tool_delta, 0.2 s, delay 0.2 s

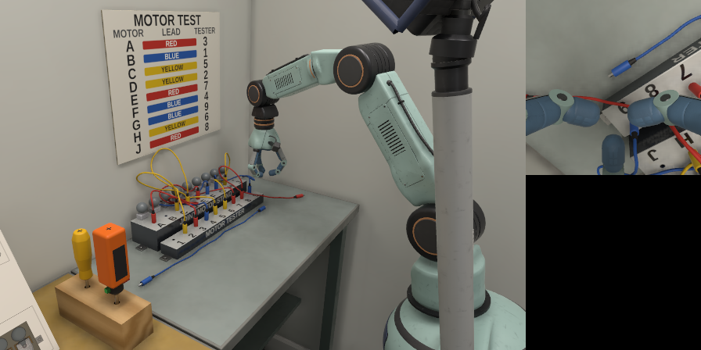R 21 469 1176, 4 100 -1, -99 5 15, 24, tips 0 -20 133, 17 10 132, -17 10 133. Base. Camera 587, 1 37 93, 100 -3 0

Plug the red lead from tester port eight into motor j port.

R450456515515497470499t500499500i500500501m499501500
